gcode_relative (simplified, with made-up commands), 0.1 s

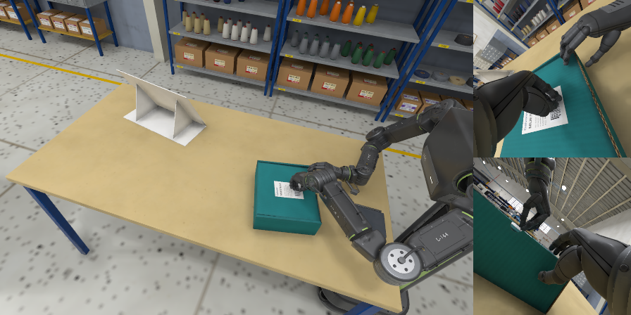R 484 19 82, 77 19 -62, 60 15 79, 46, tips 13 10 104, 18 69 105, 3 67 105, -11 70 102, -24 72 92. L 528 116 102, 0 0 -100, -52 85 0, 0, tips 11 -38 102, 22 -44 106, 2 -44 106, -11 -47 104, -24 -49 94. Base. Camera 634 799 906, 16 -68 -72, -95 -30 7

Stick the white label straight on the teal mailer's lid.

T1 G91 G1 X-0.3 Y-9.0 Z12.7 A0.0 B0.0 C0.0 S70.5
T1 M100 (thumb) 0.0 -1.2 0.1
T1 M100 (middle) 0.0 2.9 0.0
T1 M100 (ring) 0.0 1.5 0.1
T1 M100 (little) -0.1 1.7 -1.1
T2 G91 G1 X-8.0 Y15.2 Z10.8 A-0.1 B-0.4 C1.0 S64.1
T2 M100 (thumb) 0.3 6.7 -0.3
T2 M100 (index) -0.7 -7.5 -0.6
T2 M100 (middle) 1.0 -6.5 -1.1
T2 M100 (ring) 0.5 -5.0 -0.5
T2 M100 (little) 0.9 -6.0 -1.9
